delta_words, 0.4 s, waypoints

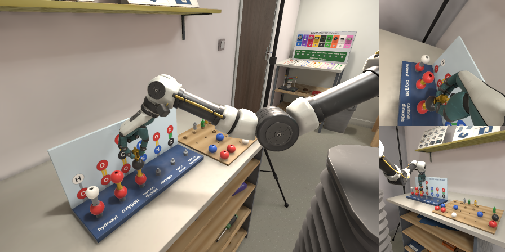R -172 360 517, -1 100 0, -97 -1 -24, 11, tips 14 35 124, 23 60 125, 6 61 124, -10 42 56, -22 41 51. Base. Camera 520, -1 46 89, 100 2 0

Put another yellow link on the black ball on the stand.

R right 1 down 5 tipaway 0 close 11t501518494i498490496m500491496r500500500l500500500 B500500500
